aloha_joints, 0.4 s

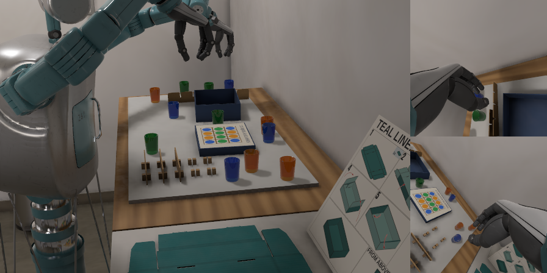R joints 129 43 -78 98 97 -87 33, 498 -162 354, 1 0 -100, 90 44 1, 21, tips 15 27 124, 21 63 126, 4 64 126. L joints 132 71 -108 85 68 -84 57, 540 543 217, 0 0 -100, -70 -71 1, 21, tips 15 -27 124, 21 -63 126, 4 -63 125. Torso joints 265. Base. Camera 636 -1467 613, -8 94 -34, 100 8 -3
[2.298, 1.235, -1.885, 1.485, 1.190, -1.461, 0.995, 0.22, 0.015, -0.027, 0.124, 0.021, -0.063, 0.126, 0.004, -0.063, 0.125, 2.258, 0.759, -1.364, 1.710, 1.693, -1.510, 0.578, 0.22, 0.015, 0.027, 0.124, 0.021, 0.063, 0.126, 0.004, 0.064, 0.126, 0.265, 0.000, 0.000, 0.000]

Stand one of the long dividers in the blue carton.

[2.207, 1.109, -1.941, 1.266, 1.144, -1.464, 1.228, 0.11, 0.015, -0.035, 0.123, 0.021, -0.057, 0.125, 0.004, -0.059, 0.125, 2.261, 0.756, -1.364, 1.705, 1.694, -1.515, 0.578, 0.11, 0.015, 0.035, 0.123, 0.021, 0.057, 0.125, 0.004, 0.059, 0.125, 0.264, 0.000, 0.000, 0.000]
